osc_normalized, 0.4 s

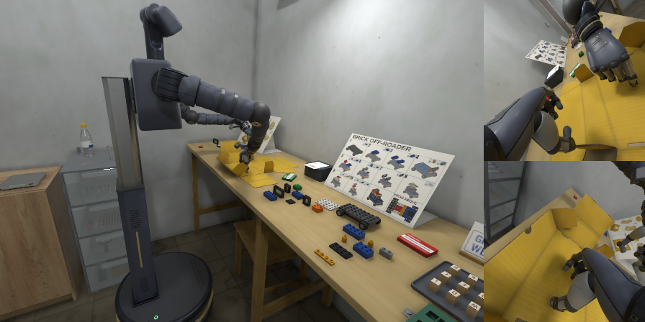R 489 10 17, 1 1 -100, 4 100 1, 39, tips 16 6 125, 15 78 126, 6 44 73, -10 41 65, -21 40 59. L 628 122 97, 21 -17 -96, -30 92 -23, 22, tips 17 -21 107, 17 -72 107, 6 -44 74, -10 -40 66, -21 -39 60. Base. Camera -94 -1082 477, 44 84 -32, 89 -45 3

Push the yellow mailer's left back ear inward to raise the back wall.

[0.000, 0.000, 0.000, 0.000, 0.000, 0.000, 0.00, 0.000, 0.000, 0.000, 0.000, 0.000, 0.000, 0.000, 0.000, 0.000, 0.000, 0.000, 0.000, 0.000, 0.000, 0.000, 0.247, -0.001, -0.391, -0.009, -0.025, 0.041, 0.54, 0.000, 0.000, 0.000, 0.000, 0.000, 0.000, 0.000, 0.000, 0.000, 0.000, 0.000, 0.000, 0.000, 0.000, 0.000, 0.000, 0.000, 0.000]
